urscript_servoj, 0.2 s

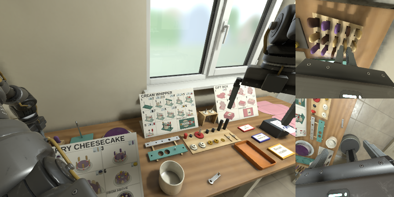R joints 150 -13 -144 73 -28 74 -170, 527 2 1168, 0 0 -100, 0 -100 0, 110. L joints 15 116 -82 78 -28 37 -146, 98 827 839, 0 0 -100, 67 74 0, 11. Torso joints 634. Base. Camera 120 60 1358, 67 57 -47, 64 -77 0
servoj([2.6264, -0.2293, -2.5110, 1.2722, -0.4961, 1.2920, -2.9670]) # right
rq_move(0) # right
servoj([0.2579, 2.0304, -1.4243, 1.3533, -0.4956, 0.6372, -2.5513]) # left
rq_move(230) # left
set_torso([0.634])
set_base([0.000, 0.000, 0.0000])

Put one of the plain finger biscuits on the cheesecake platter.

servoj([2.6252, -0.2292, -2.5109, 1.2726, -0.4961, 1.2905, -2.9667]) # right
servoj([0.2680, 2.1202, -1.3461, 1.3952, -0.6063, 0.6768, -2.4579]) # left
rq_move(233) # left
set_base([0.000, 0.000, 0.0001])
